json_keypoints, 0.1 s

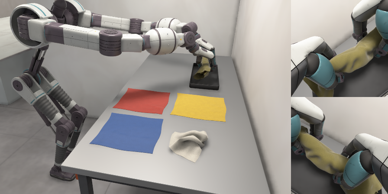R 1034 111 929, 8 22 -97, 98 15 11, 16, tips 23 41 152, 29 80 154, 6 75 153. L 1034 229 932, 9 -7 -99, -98 19 -11, 0, tips 22 -50 150, 29 -71 153, 6 -70 153. Base. Camera 1013 -1356 1435, -22 87 -44, 97 24 0
{"right": {"points": [1025.0, 84.6, 1046.0, 1016.4, 108.7, 927.4, 1051.9, 114.1, 931.4], "thumb": [23.1, 40.7, 152.0], "index": [29.3, 79.7, 154.2], "middle": [5.6, 74.8, 153.1]}, "left": {"points": [1023.0, 237.5, 1051.6, 1024.4, 230.6, 931.4, 1043.9, 226.8, 933.5], "thumb": [22.1, -50.3, 150.5], "index": [29.2, -70.6, 153.3], "middle": [5.9, -70.3, 152.7]}, "base": [0.0, 0.0, 0.000]}

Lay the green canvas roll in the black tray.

{"right": {"points": [1026.4, 84.7, 1040.5, 1024.9, 109.8, 922.7, 1046.2, 113.1, 925.1], "thumb": [22.6, 50.0, 150.1], "index": [29.4, 70.1, 151.9], "middle": [5.6, 74.7, 153.1]}, "left": {"points": [1025.1, 237.7, 1046.1, 1025.9, 230.8, 925.9, 1045.9, 226.9, 928.0], "thumb": [22.5, -55.8, 148.8], "index": [29.1, -65.2, 151.5], "middle": [5.9, -69.8, 152.1]}, "base": [0.0, 0.2, 0.000]}
